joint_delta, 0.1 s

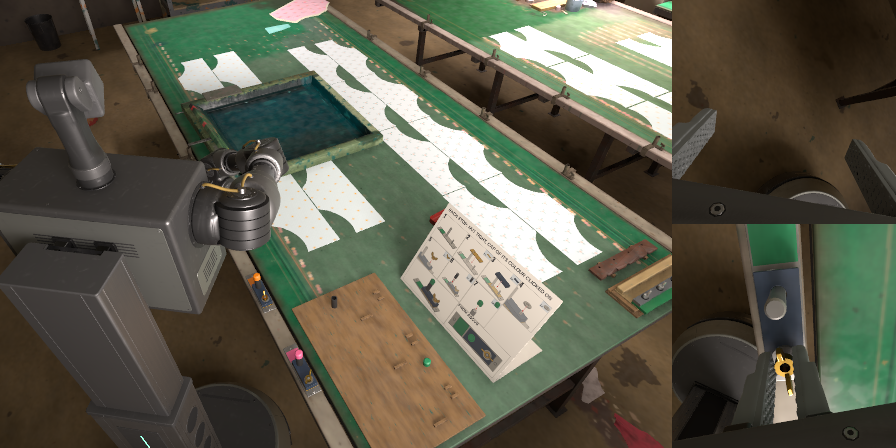R joints 72 -5 -111 62 -64 -7 -66, 510 -9 819, 0 0 -100, 70 -72 0, 16. L joints 56 79 -99 117 -17 -26 -71, 429 427 895, 50 -18 -85, 0 -98 20, 110. Torso joints 848. Base. Camera -552 -537 1960, 71 11 -70, 15 -99 -1

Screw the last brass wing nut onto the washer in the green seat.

R474511559488466456703485 L500500500501499499500500
